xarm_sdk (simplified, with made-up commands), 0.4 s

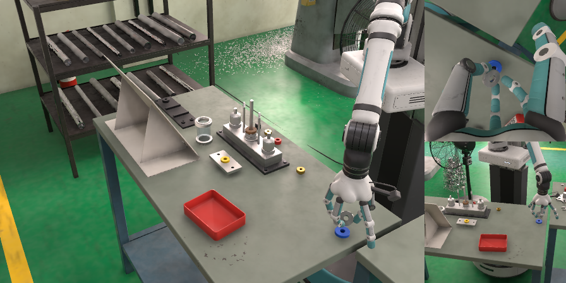R 407 487 56, 0 0 -100, 99 -15 0, 32, tips 0 -25 147, 93 -30 143, 12 17 144, -15 22 147, -101 -33 139. Base. Camera 906 1274 857, -16 -83 -54, -98 21 -3
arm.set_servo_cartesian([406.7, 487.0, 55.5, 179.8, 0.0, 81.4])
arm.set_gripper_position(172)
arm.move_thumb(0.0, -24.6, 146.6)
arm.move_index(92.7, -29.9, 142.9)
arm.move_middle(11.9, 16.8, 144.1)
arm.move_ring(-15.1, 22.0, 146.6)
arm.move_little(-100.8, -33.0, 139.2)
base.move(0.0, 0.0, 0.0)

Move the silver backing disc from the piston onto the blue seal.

arm.set_servo_cartesian([409.8, 487.7, 46.7, 179.9, -0.1, 81.4])
arm.set_gripper_position(91)
arm.move_thumb(0.0, -19.6, 144.5)
arm.move_index(92.8, -29.9, 142.8)
arm.move_middle(12.2, 16.2, 144.3)
arm.move_ring(-12.5, 14.9, 143.8)
arm.move_little(-101.0, -32.9, 139.6)
